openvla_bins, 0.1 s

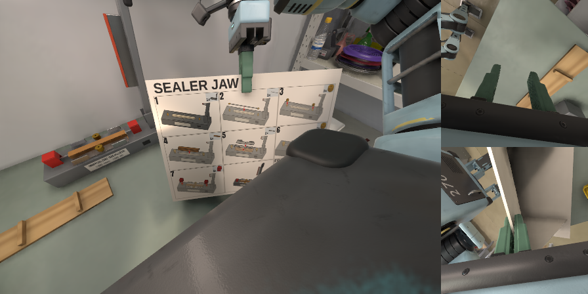R 54 -129 318, 7 93 37, -12 -36 92, 3. L -431 258 206, 8 52 85, -83 -44 34, 43. Base. Head -36 51. Camera 467, 0 -62 -78

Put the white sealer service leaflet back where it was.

115 130 127 128 123 122 1 128 128 128 128 128 128 100 128 128 128 128 128
